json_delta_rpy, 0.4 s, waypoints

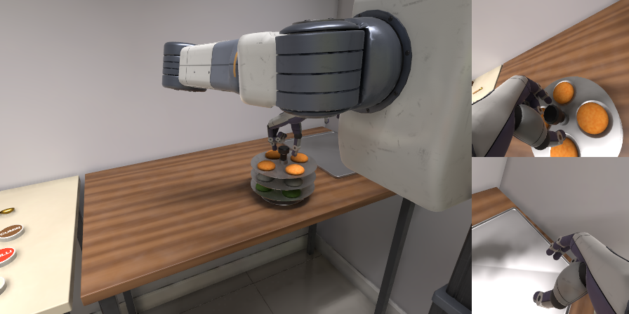R 590 -328 155, 0 0 -100, 17 -99 0, 66, tips 15 6 124, 24 87 126, 6 87 125, -10 40 66, -21 39 59. L 431 10 154, -1 0 -100, -92 -40 1, 33, tips 15 -13 125, 15 -79 125, 6 -43 74, -10 -40 66, -21 -40 60. Base. Camera -208 463 484, 83 -38 -42, -43 -90 -3

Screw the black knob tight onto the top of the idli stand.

{"right": {"position": {"x": -0.5, "y": 0.5, "z": 0.0}, "rotation": {"roll": 0.1, "pitch": 0.0, "yaw": 0.2}, "thumb": {"thumb_x": 0.2, "thumb_y": 0.3, "thumb_z": 0.0}, "index": {"index_x": 0.0, "index_y": -0.1, "index_z": 0.0}, "middle": {"middle_x": 0.0, "middle_y": 0.6, "middle_z": 0.0}, "ring": {"ring_x": -0.1, "ring_y": 0.4, "ring_z": -0.4}, "little": {"little_x": -0.1, "little_y": 0.2, "little_z": -0.8}}, "left": {"position": {"x": 0.6, "y": 0.4, "z": 2.6}, "rotation": {"roll": 0.2, "pitch": -0.5, "yaw": -3.5}, "grip": 0.02, "thumb": {"thumb_x": 0.0, "thumb_y": -18.6, "thumb_z": 0.0}, "index": {"index_x": 0.1, "index_y": 13.6, "index_z": 0.1}, "middle": {"middle_x": -0.3, "middle_y": 0.0, "middle_z": -0.1}, "ring": {"ring_x": 0.0, "ring_y": 0.0, "ring_z": 0.1}, "little": {"little_x": 0.2, "little_y": 0.0, "little_z": 0.1}}, "base": {"forward": 0.0, "left": 0.1, "turn_left": 0.0}}
